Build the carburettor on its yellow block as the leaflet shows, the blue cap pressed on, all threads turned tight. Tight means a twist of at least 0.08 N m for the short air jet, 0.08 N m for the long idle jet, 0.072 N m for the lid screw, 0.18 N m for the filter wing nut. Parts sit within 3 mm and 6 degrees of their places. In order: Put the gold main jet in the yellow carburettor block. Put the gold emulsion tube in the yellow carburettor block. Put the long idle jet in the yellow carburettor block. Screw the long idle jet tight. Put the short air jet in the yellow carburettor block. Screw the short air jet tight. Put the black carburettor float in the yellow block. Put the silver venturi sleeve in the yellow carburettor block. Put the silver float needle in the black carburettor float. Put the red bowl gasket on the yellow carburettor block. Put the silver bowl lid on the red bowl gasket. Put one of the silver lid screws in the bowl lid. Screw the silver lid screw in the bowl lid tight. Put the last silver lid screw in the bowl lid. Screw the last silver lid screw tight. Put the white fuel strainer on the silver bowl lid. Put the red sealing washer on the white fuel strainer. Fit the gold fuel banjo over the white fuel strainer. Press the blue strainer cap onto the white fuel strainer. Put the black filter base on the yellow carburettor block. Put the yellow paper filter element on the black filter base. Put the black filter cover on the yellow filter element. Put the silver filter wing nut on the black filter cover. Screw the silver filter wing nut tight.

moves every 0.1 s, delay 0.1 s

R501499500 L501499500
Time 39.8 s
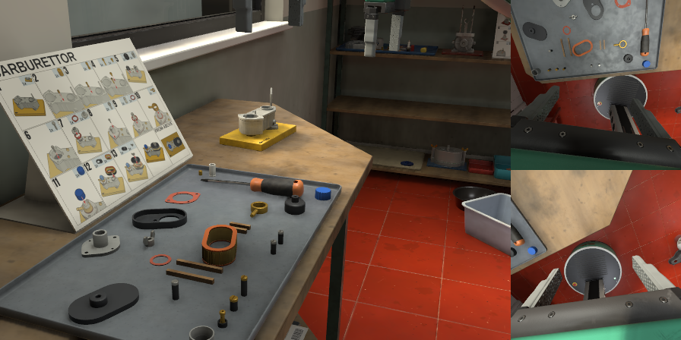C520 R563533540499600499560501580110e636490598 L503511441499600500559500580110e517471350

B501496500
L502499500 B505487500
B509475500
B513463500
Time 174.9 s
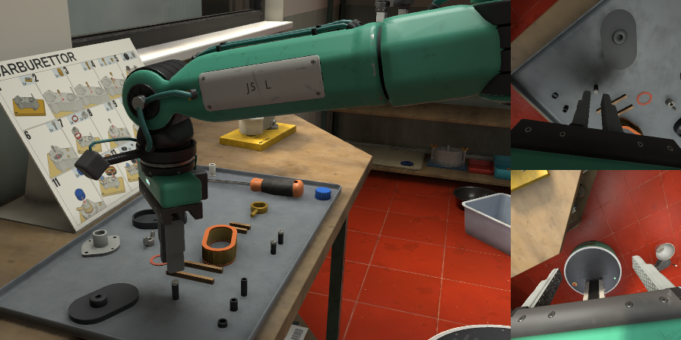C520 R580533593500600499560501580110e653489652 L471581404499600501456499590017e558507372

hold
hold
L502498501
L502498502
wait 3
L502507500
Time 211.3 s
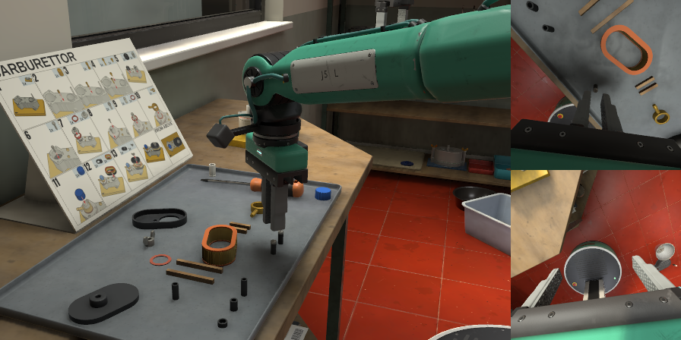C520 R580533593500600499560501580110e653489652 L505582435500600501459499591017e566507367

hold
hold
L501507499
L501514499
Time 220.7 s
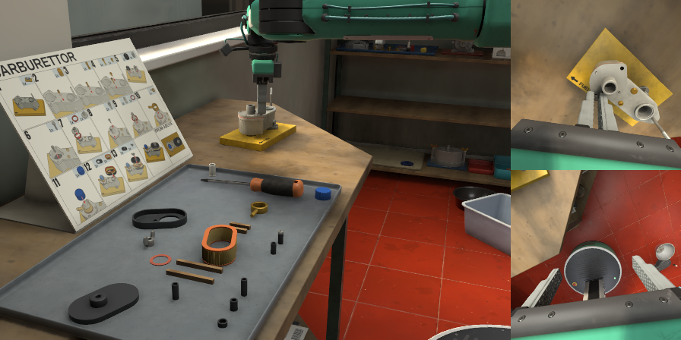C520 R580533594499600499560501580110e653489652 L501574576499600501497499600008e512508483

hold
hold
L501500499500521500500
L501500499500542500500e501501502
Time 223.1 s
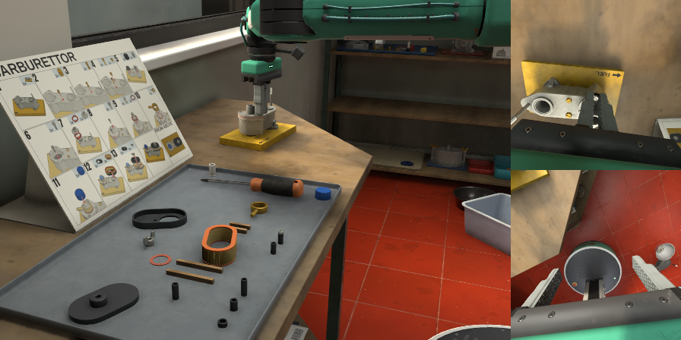C520 R580533594499600499560501580110e653489652 L501575576499600501431500427008e512508483

L500500499500533500500
L500500499500516500510e501500502
L500500499500506500505
hold
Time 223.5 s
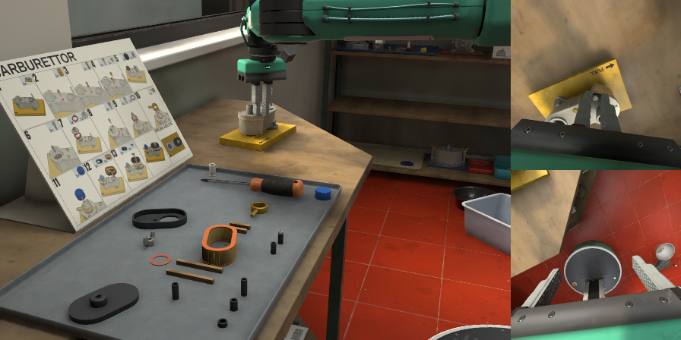C520 R580533594499600499560501580110e653488652 L501575576499600501412499453018e512508483

hold
L501497499500498500500
L502495499500492500500
L502494499500483500500
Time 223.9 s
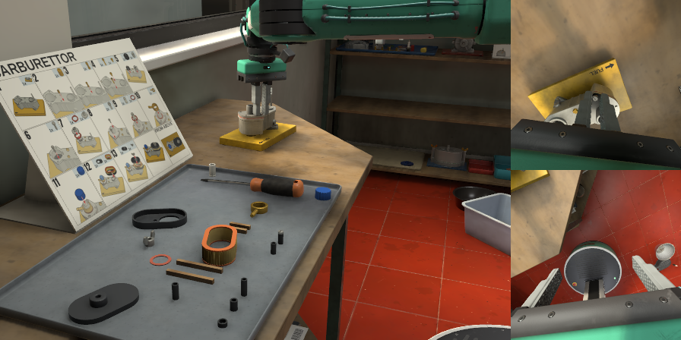C520 R580533594500600499560501580110e653488652 L501574576499600501414499449013e512508483

L502495499500469500500e500498502
L502498499501456500500e500498503
L502499499501450500500
L502497499501449500500
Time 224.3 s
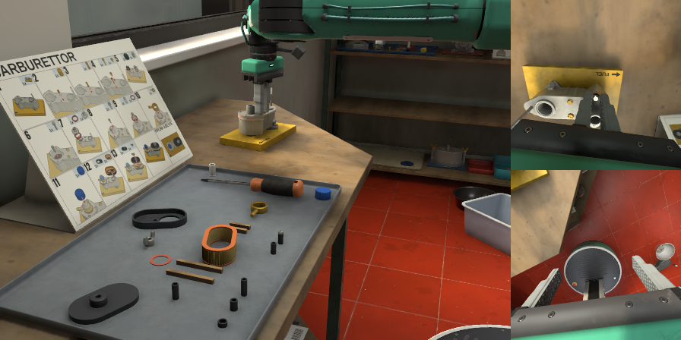C520 R580533594499600499560501580110e653490652 L502574576499600501450500414013e512508483

L502499498500449500500e501500503
L501499499500449500500
L501500500500449500500
L501501499501449500500e500501503
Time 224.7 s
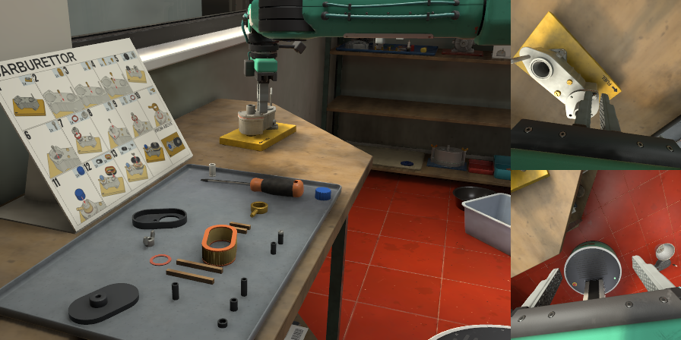C520 R580533594499600499560501580110e653488652 L502573576499600501525501403013e512507482

L501499499501449500500
L501498499500449500500
L500498499500449500500
L501500499501449500500e501500503
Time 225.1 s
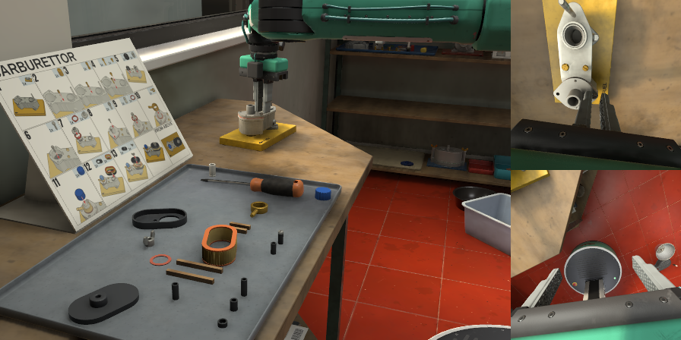C520 R580533594499600499560501580110e653490652 L502573576499600501591501458013e512508483

L501499499501449500500
L501499499501449500500
L501501499500449500500e501502502
L500499500500449500500
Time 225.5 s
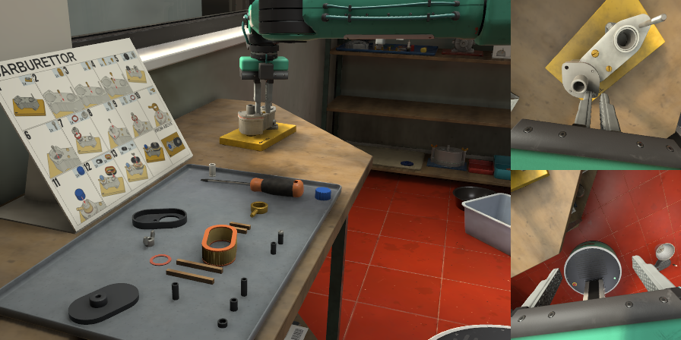C520 R580533594500600499560501580110e653489652 L502574575499600501594501534013e512508482

L501498500501449500500
L501498499501449500500e500499503
L501499499501449500500
L501498500501449500500
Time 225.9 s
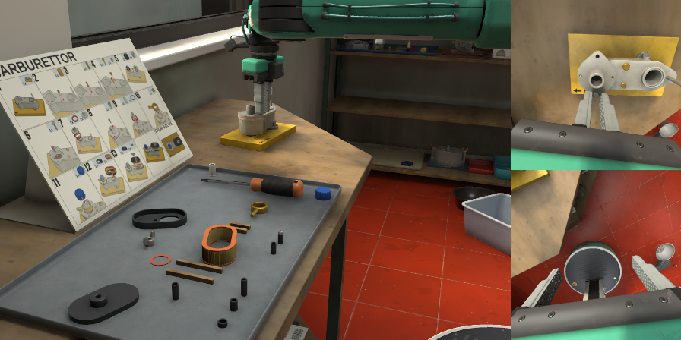C520 R580533594500600499560501580110e653490652 L502574576499600501543500590013e512507483

L500498499501449500500
L500500499500449500500e502500503
L500500500501449500500
L500499500501449500500
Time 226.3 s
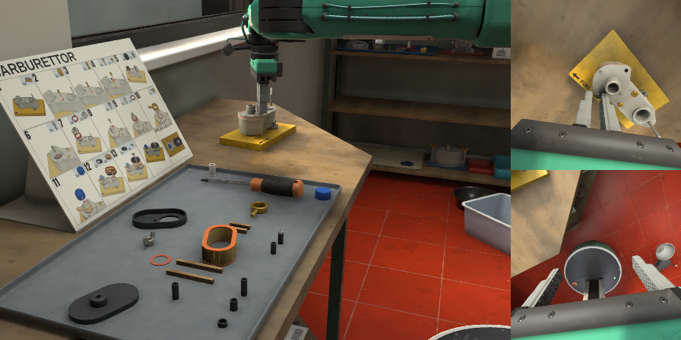C520 R580533594499600500560501580110e653489652 L502573576499600500476499597013e512508483

L500501499501449500500e500502503
L499499500501452500500
L500500500500463500500
L500502500500476500500
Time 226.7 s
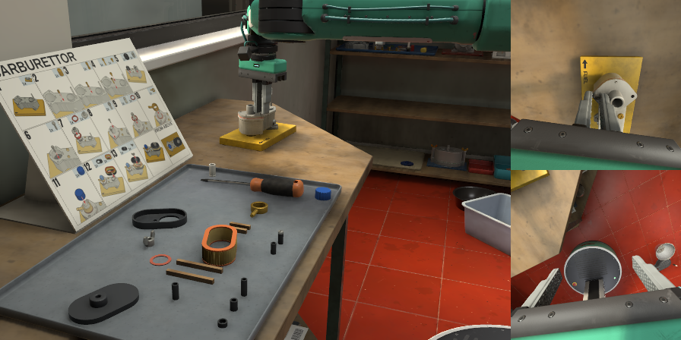C520 R580533594499600499560501580110e653490652 L501574576499600501414499551013e512508483

L501504499500488500500
L500501499500495500500
hold
hold
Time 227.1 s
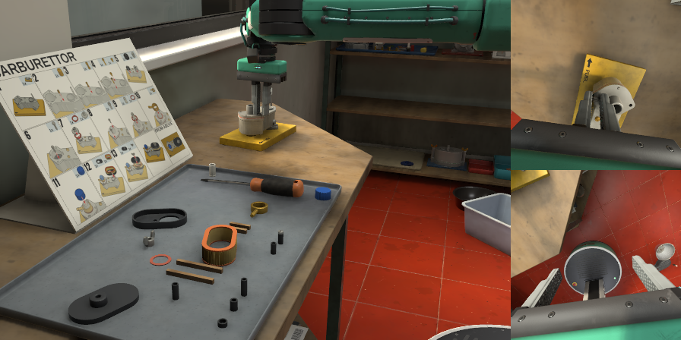C520 R580533594499600499560501580110e653490652 L501575576499600500409499541013e512509483

L501499499501500500487
hold
hold
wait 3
L501499499499523501500
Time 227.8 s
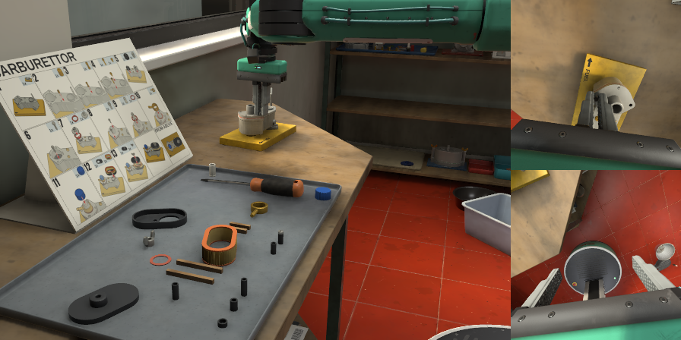C520 R580533594499600499560501580110e653490652 L501575576499600501409499541008e512509483

L501499499499546501500
L501499499499553500500e501501502
L501499499499553500500
L501499499499553500500e501500502
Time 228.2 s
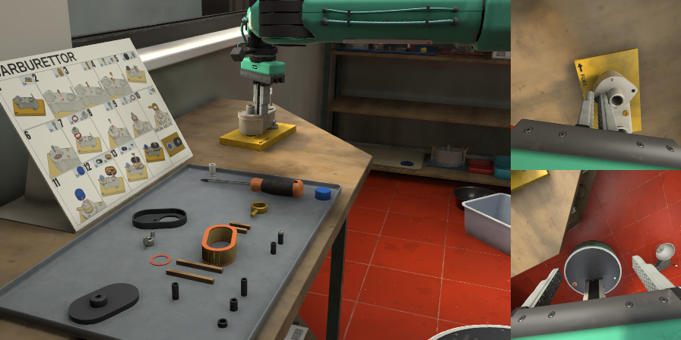C520 R580533594499600499560501580110e653489652 L501575576498600501452499588008e512509483

L501499499499553500500
L501499499499553500500
L501499499499553500500e501502503
L501499499499554500500
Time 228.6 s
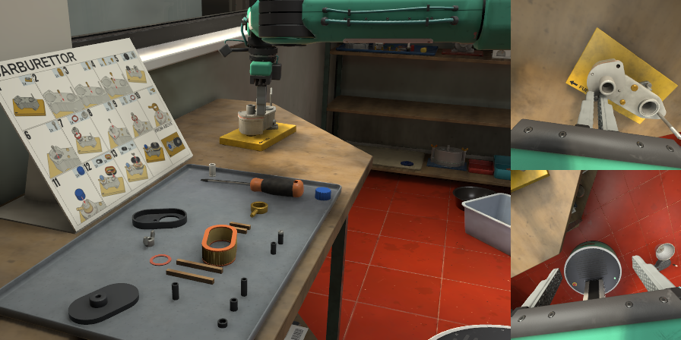C520 R580533594500600499560501580110e653489652 L501575576498600501530499595008e512509483

L501499499499554500500e500499504
L501499499499553500500
L501499499499553500500
L501499499499554500500e501500505
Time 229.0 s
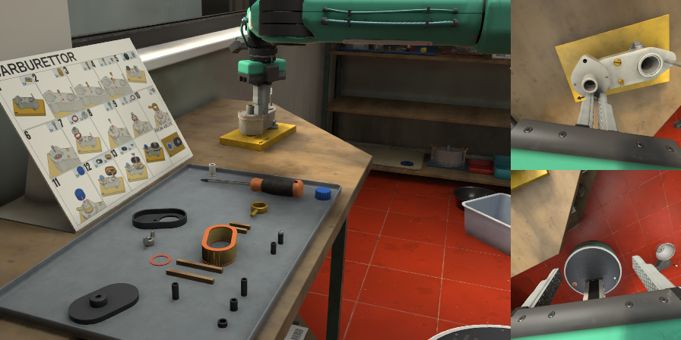C520 R580533594499600499560501580110e653490651 L501575576499600501590501543008e512510483

L501499499499554500500
L501499499499553500500
L501499499500553500500e500499503
Re499500500 L501499499500553500500
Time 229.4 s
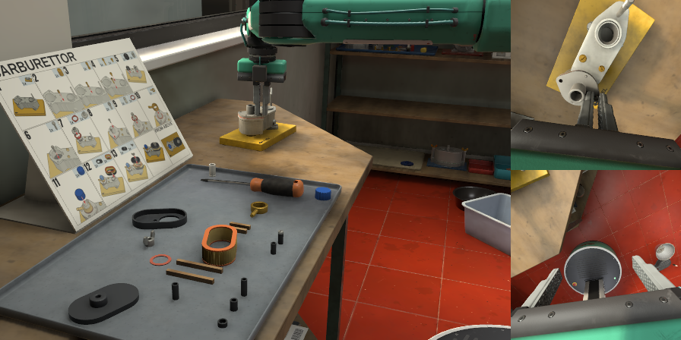C520 R580533594500600499560501580110e653490651 L501575576499600501593501464008e512509483

L500499499499553501500
L500499499499554501500
L500499499500554500500
L500499499500553500500
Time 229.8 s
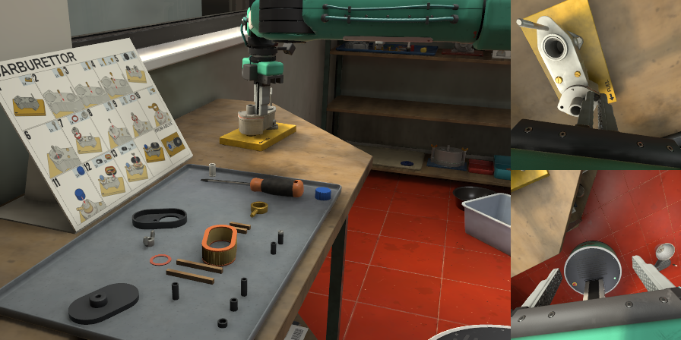C520 R580533594500600499560501580110e653490652 L501575576499600501537501407008e512509483

L500499499500553500500
L500499499499553500500e501500504
L500499499499553501500
L501499499500553501500
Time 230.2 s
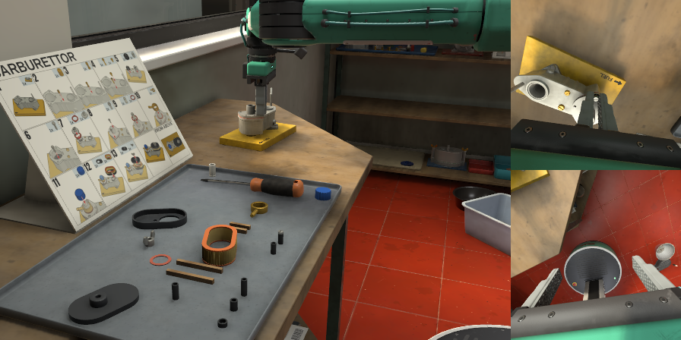C520 R580533594499600499560501580110e653489652 L501575576499600500458500409008e512509483

L501499499500550500500e500499502
L501499499500535500500
L501499499500518500510
L500499499500507500505
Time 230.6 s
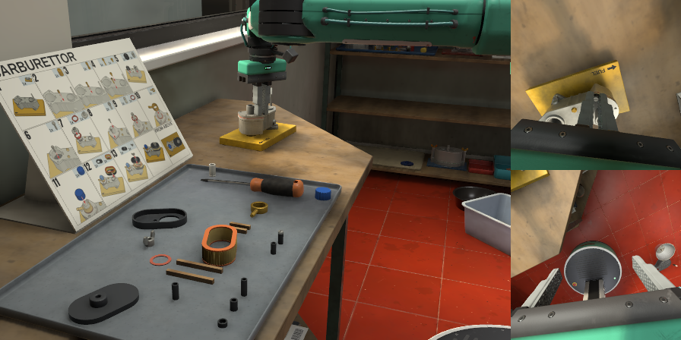C520 R580533594499600499560501580110e653491651 L501575576499600501413499451008e512509483

hold
hold
L501499500500498500500
L502496500500492500500
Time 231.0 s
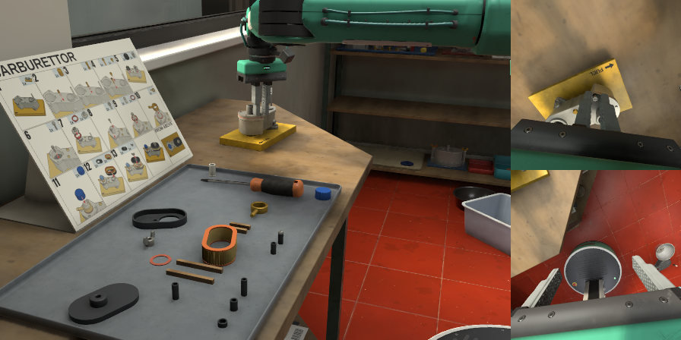C520 R580533594499600499560501580110e653491651 L501575576499600501411499454013e512509483

L502493499500483500500
L502494498500468500500
L502497498500455500500e501499501
L502499499501450500500
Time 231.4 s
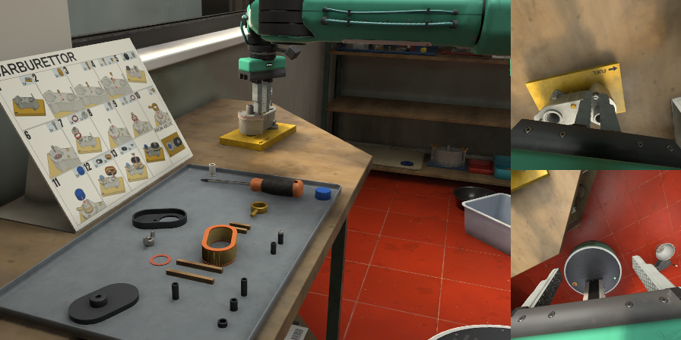C520 R580533594499600499560501580110e653490651 L502573576499600501434500424013e512508483

L502500499501449500500
Re500502500 L502501498500449500500e501501503
L501499499500450500500
L501498500501449500500
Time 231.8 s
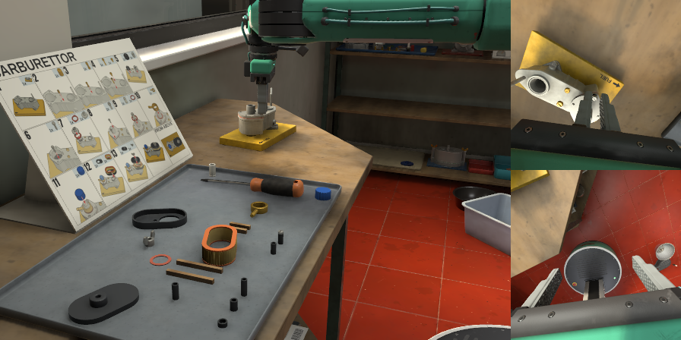C520 R580533594500600499560501580110e653489652 L502574575499600501506501400013e512508482

L501498500501449500500e500499503
L501499499500449500500
L501498499500449500500
L500499499500449500500
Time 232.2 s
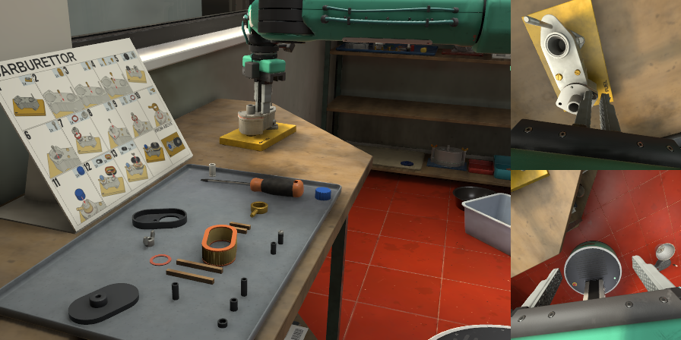C520 R580533594499600499560501580110e653490651 L502573576499600501575501434013e512508482

L500500499501449500500e501500503
Re499501501 L501499499501449500500
L501499499501449500500e500498503
L501500499500449500500
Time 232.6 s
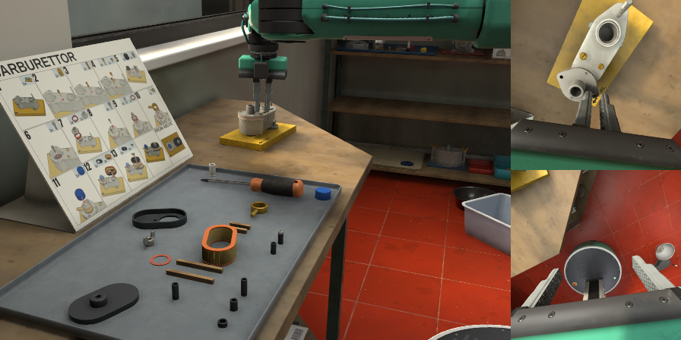C520 R580533594499600499560501580110e653490652 L502574575499600501600501506013e512508482

L501497500501449500500
L501499499501449500500
L500499499501449500500e500500503
L501499500501449500500
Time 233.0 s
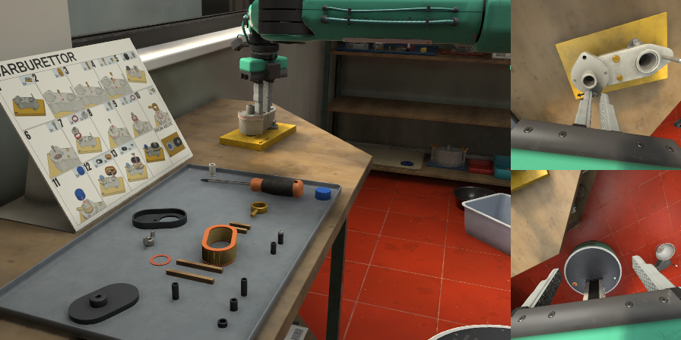C520 R580533594499600499560501580110e653490651 L502573575498600501567500574013e512508482

L501499500500449500500
L501500499500449500500e501500504
L501499499501449500500
L500498499501450500500
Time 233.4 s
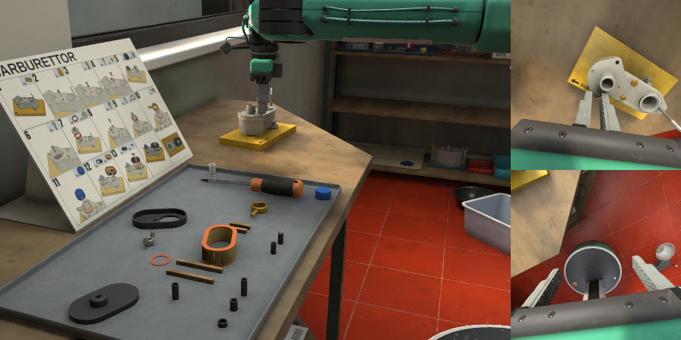C520 R580533594499600499560501580110e653490652 L502573576498600500495500600013e512507483

L499500500501449500500e500500503
L499499501501449500500
L499499500501451500500
L500501499501463500500
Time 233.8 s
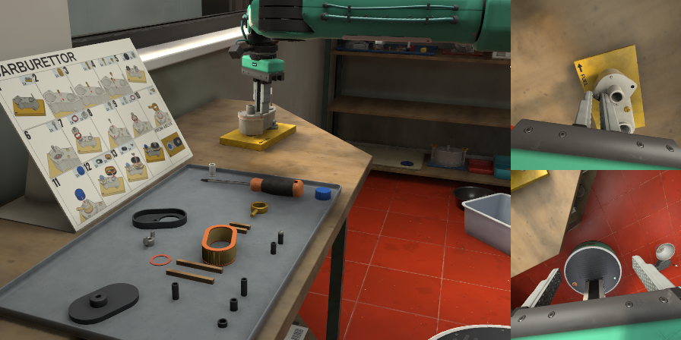C520 R580533594500600499560501580110e653490652 L502573576499600501427499568013e512508483

L500504499500476500500
L501503500500488500500
L501501500500495500500
hold
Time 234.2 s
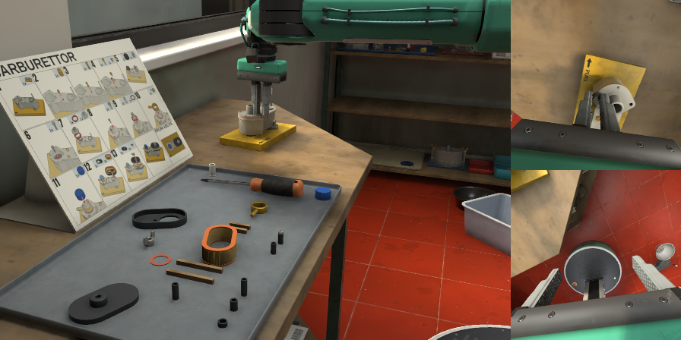C520 R580533594499600499560501580110e653490652 L501575576499600501409499541013e512509483

hold
L501498499500500501487
hold
L500499499
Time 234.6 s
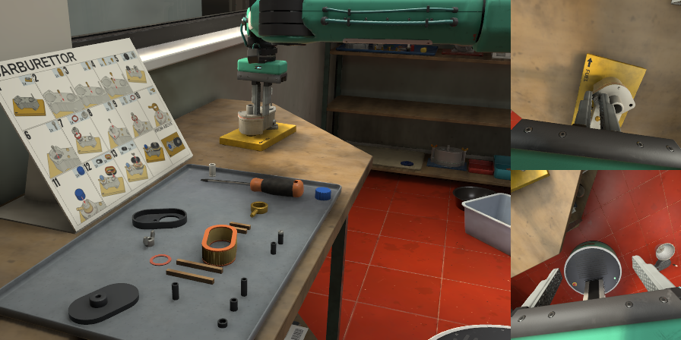C520 R580533594500600499560501580110e653490652 L501575576498600500409498541008e512509483

hold
hold
hold
L501499499500523500500e500498503
L501499499500546500500
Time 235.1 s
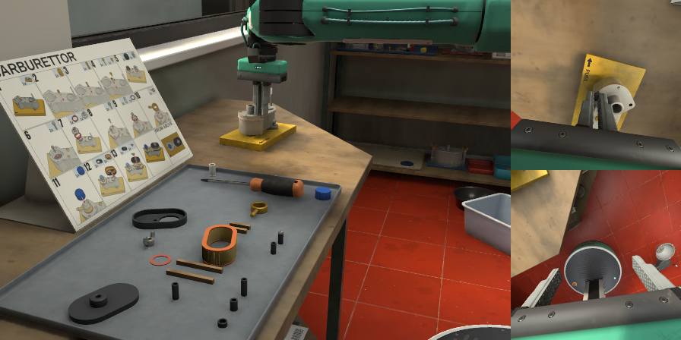C520 R580533594499600499560501580110e653490651 L501575576498600501415498553008e512508483

L501499499499553500500
L501499499499553500500e501501503
L501499499499553500500
L501499499499553500500
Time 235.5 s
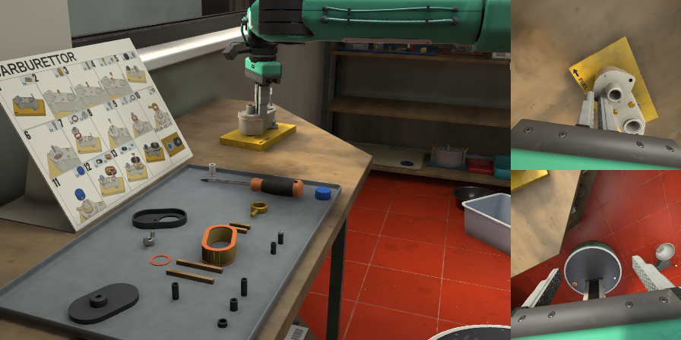C520 R580533594499600499560501580110e653490652 L501575576498600501480499598008e512508483

L500499499499553500500e501501502
L500499499499553500500
L501499499499554500500
Re499502499 L501499499499554500500e501501503
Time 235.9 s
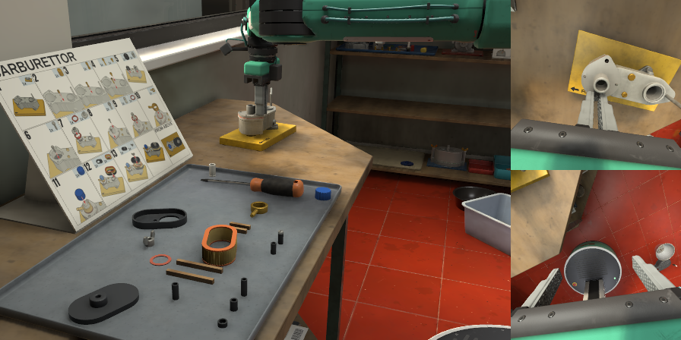C520 R580533594499600499560501580110e653489652 L501575576499600501558500582008e512509483

L501499499499553500500
L501499499499553500500
L501499499499553500500e501500503
L501499499500554500500
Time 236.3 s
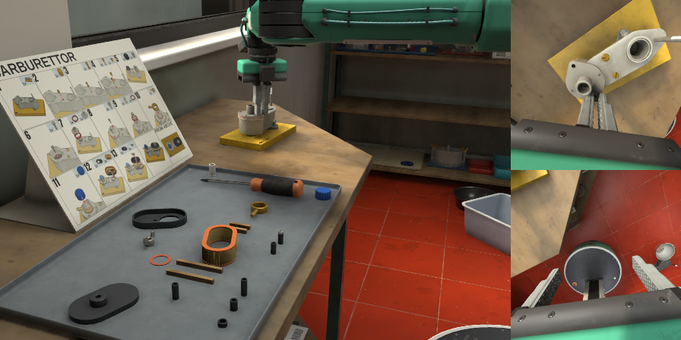C520 R580533594500600499560501580110e653489652 L501575576499600501599501514008e512509483

L501499499500554500500
L501499499499553500500e501499504
L501499499499553501500
L501499499499553501500
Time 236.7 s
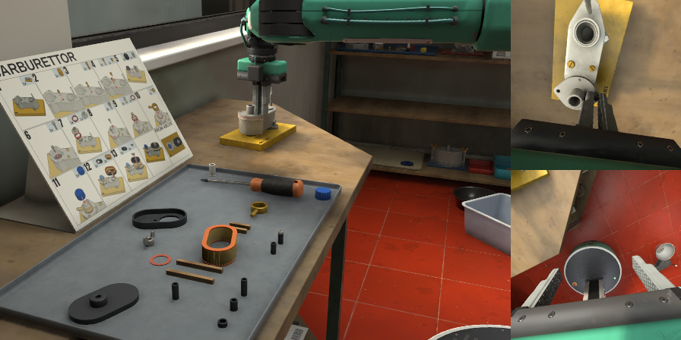C520 R580533594500600499560501580110e653489652 L501575576499600501578501437008e512509483

L501499499499553500500e501501502
L501499499500553500500
L501499499500553500500
L501499499499554500500e501501502
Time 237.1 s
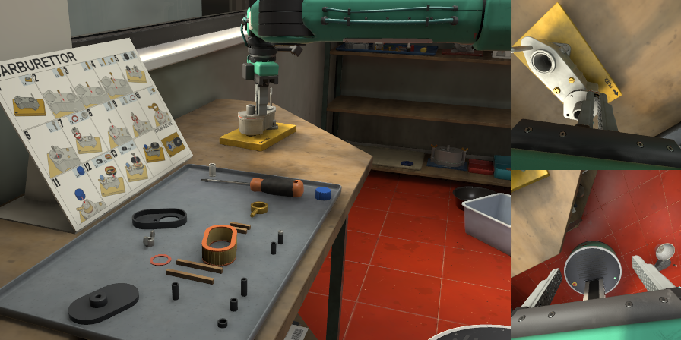C520 R580533594500600499560501580110e653489652 L501575576499600501508501400008e512509483

L501499499499554500500
L501499499499553500500
L501499499499553500500e501500502
L501499499499550500500
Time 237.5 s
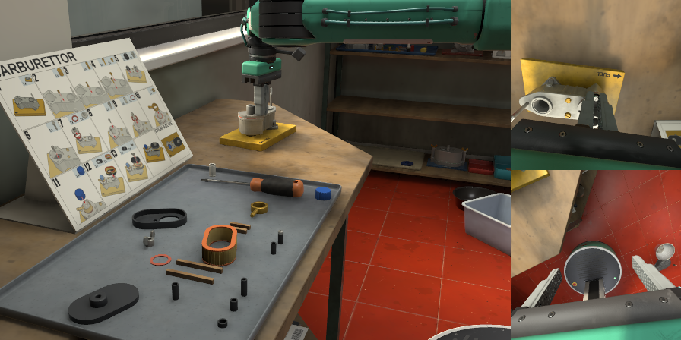C520 R580533594500600499560501580110e653489652 L501575576499600501440500420008e512510483

L501499499500534500500
L501499499500517500510
L501499499500507500505
hold
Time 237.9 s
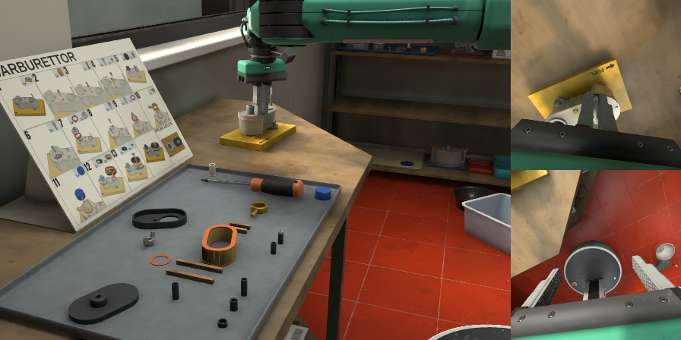C520 R580533594500600499560501580110e653489652 L501575576499600501412499453015e512509483

hold
L500498499500498500500
L500496499500492500500
Re500501500 L501493499500483500500e500496502
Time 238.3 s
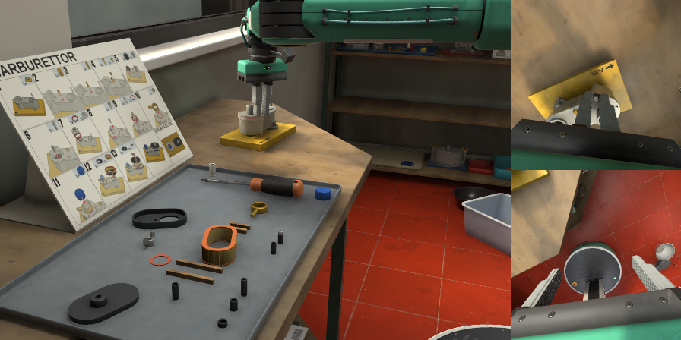C520 R580533594500600499560501580110e653489652 L501575576499600501414499449013e512509483

L502494499500467500500e500495502
Re499504500 L503497499501453500500e500499502
L503498499501447500500
L502499498501446500500
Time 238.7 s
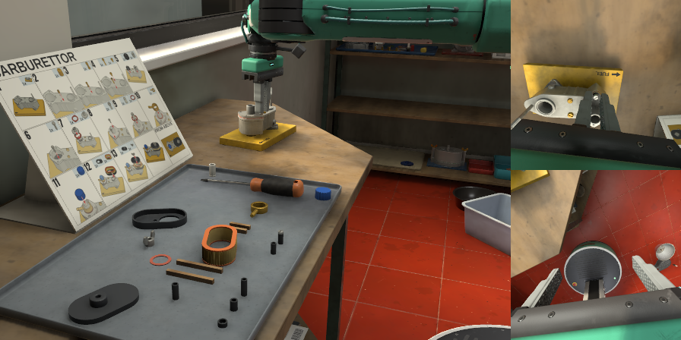C520 R580533594499600499560501580110e653489651 L502573576499600501461500408013e512508482

L501500499500447500500e501501503
L501499499500446500500
L501499500501446500500e500498503
L501499499501447500500
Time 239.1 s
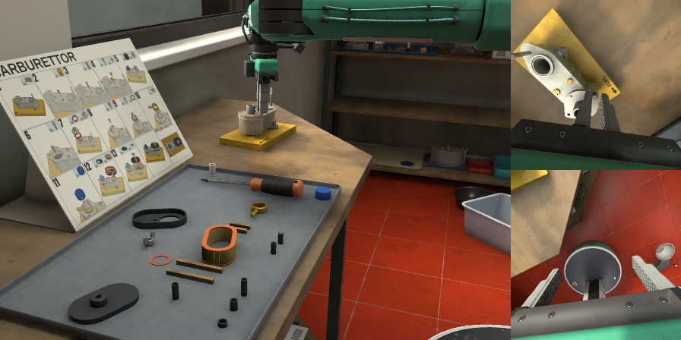C520 R580533594500600499560501580110e653489652 L502573575499600501532501405013e512508482

L500498499500446500500
L501499499500446500500
L501500500501447500500e500499503
L501499499501447500500
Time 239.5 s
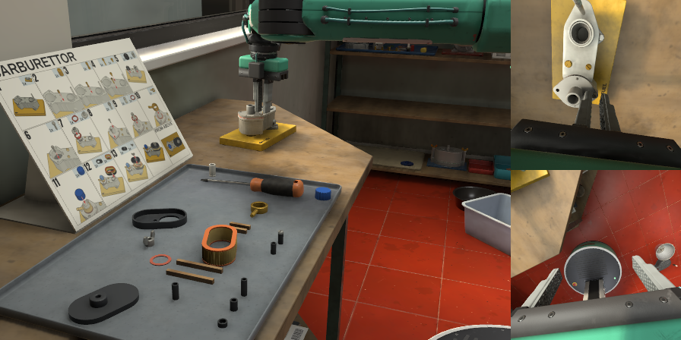C520 R580533594499600499560501580110e653490651 L502573576499600501595502468013e512508482

L501498499501446500500
L501500499500446500500
L500500499500446500500e501499505
L501499500501446500500
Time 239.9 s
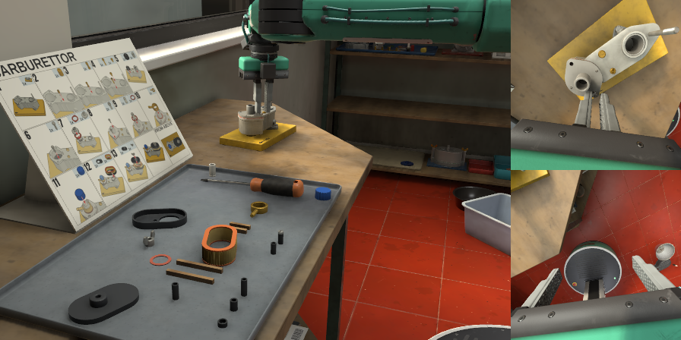C520 R580533594500600499560501580110e653489651 L502574575499600500588501548013e512508483

L501498500501446500500
L501500499501447500500e500501502
L500499499501447500500
L501498499501447500500
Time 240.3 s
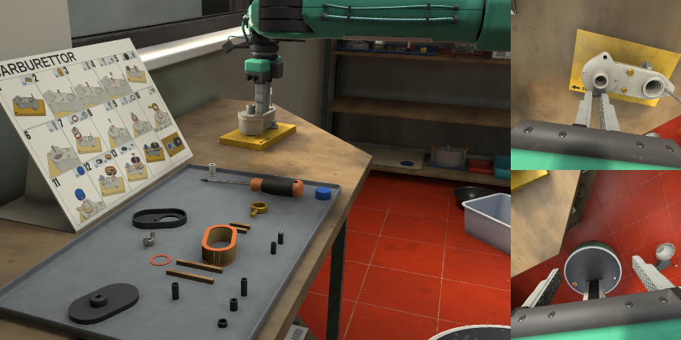C520 R580533594500600499560501580110e653490651 L502573576498600501534500594013e512507483

L500499499501446500500e500499503
L499499500501446500500
L499499501501446500500
L500500500500449500500
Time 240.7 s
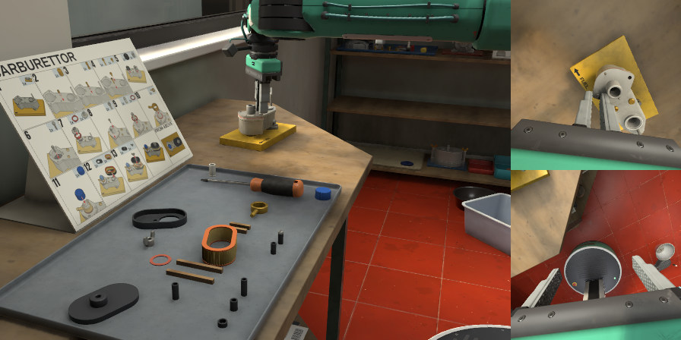C520 R580533594500600499560501580110e653489651 L502573576499600501446499584013e512507483

L500502500500461500500e501500505
L500503499501476500500
L500502499501488500500
L501501499500495500500
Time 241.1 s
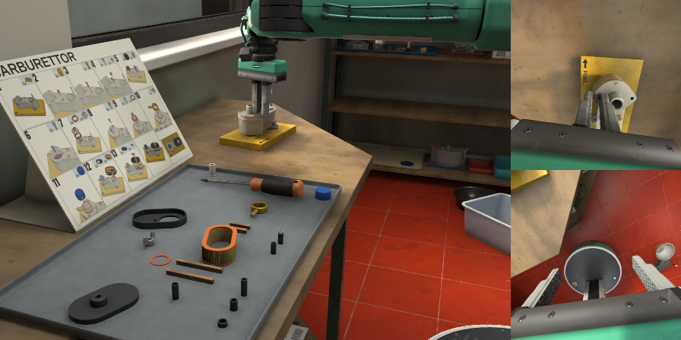C520 R580533594499600499560501580110e653489651 L501575576499600501416499554013e512507483

hold
hold
L500499499500500500487
hold
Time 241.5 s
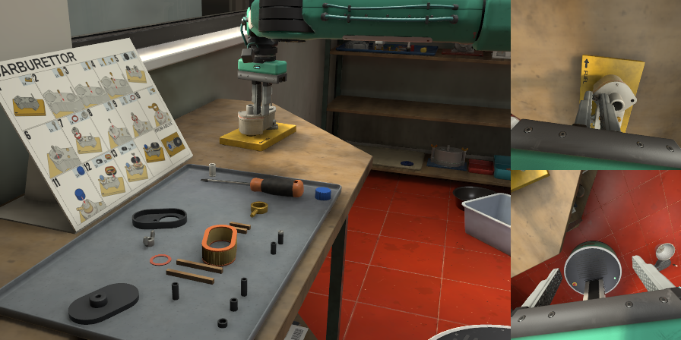C520 R580533594499600499560501580110e653489651 L501575576499600501415499553009e512508483

hold
hold
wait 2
L501499499500522501500
L501499499500544501500
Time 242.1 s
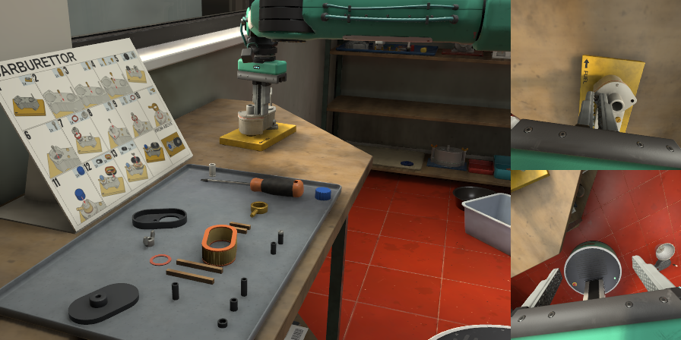C520 R580533594499600499560501580110e653489651 L501575576499600501423499564008e512508483

L501499499500551500500e500500503
L501499499499551500500
L501499499499552500500
L501499499499552500500
